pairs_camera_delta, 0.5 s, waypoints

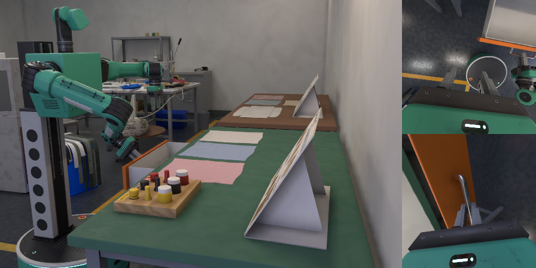R -297 134 1870, 75 66 -8, -60 72 35, 12. L -251 -150 2098, 1 98 21, -29 21 -93, 59. Base. Camera 1250, -2 -98 -22

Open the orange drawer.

R: position x=-34 y=-3 z=+12 rotation rx=+0.6 ry=-0.1 rz=+0.0 grip=-3 | L: position x=+0 y=+0 z=+0 | base forward=+0 left=+0 turn_left=+0.0
